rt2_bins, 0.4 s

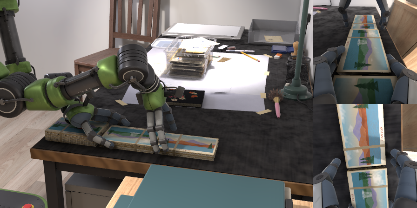R 780 -146 31, 31 0 -95, -2 -100 0, 117, tips 0 -67 146, 12 66 147, -12 68 146. L 639 -148 20, 91 -1 -42, -5 -100 -7, 94, tips 0 56 145, 12 -52 147, -12 -58 146. Camera 1020 -1194 544, -23 90 -37, 97 25 0

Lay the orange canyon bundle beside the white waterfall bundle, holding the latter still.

0 128 120 186 127 105 128 19 128 128 128 128 128 128 128 127 128 128 128 128 128 128 128 64 128 131 128 128 127 128 128 122 127
